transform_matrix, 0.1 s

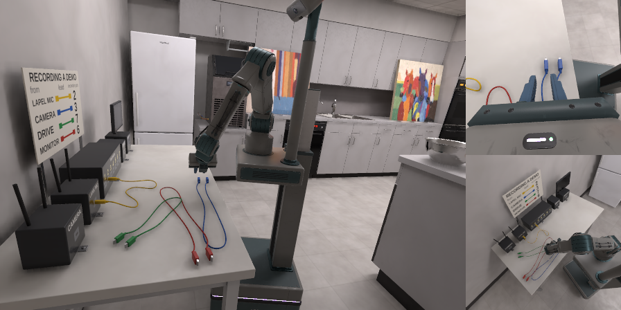R 334 230 88, 19 -67 -71, -96 -26 -1, 27. Base. Camera 212 1207 470, -2 -96 -29, -100 -1 8
matrix: 0.184 -0.965 0.189 0.334 -0.691 -0.264 -0.673 0.230 0.699 -0.007 -0.715 0.088; gripper: 0.027
base: 0.000 0.000 0.000

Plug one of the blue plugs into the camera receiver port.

matrix: 0.166 -0.970 0.175 0.330 -0.692 -0.241 -0.680 0.223 0.703 -0.008 -0.711 0.076
